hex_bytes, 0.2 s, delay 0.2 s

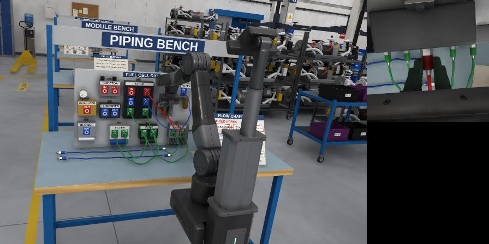R -47 515 1824, -11 94 32, 94 -1 34, 15. Base. Camera 753, 3 30 95, 99 -11 0

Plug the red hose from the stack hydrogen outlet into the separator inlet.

8037FF804800800800B63800800800
